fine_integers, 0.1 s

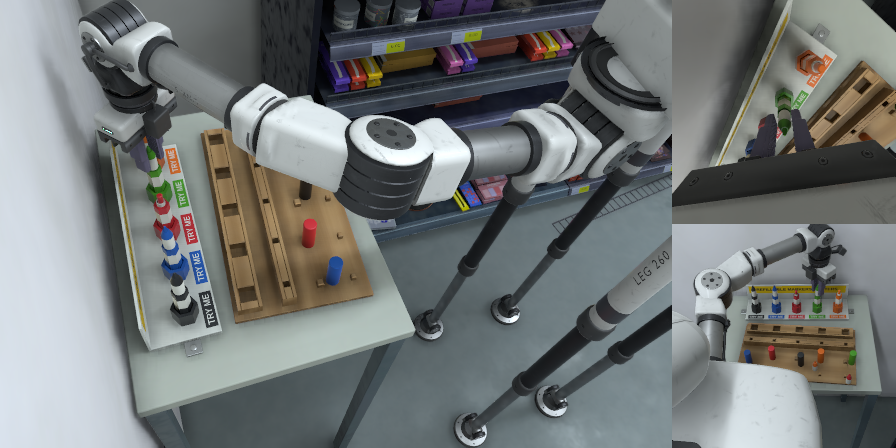R 836 -205 113, -1 1 -100, -70 -71 0, 22. Base. Camera 787 392 776, -25 -52 -82, -95 28 11
83573,-20505,11327,-29064,11848,124,2159,0,0,0

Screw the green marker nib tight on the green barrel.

83569,-20513,11312,-27059,15882,114,759,-4,1,-1
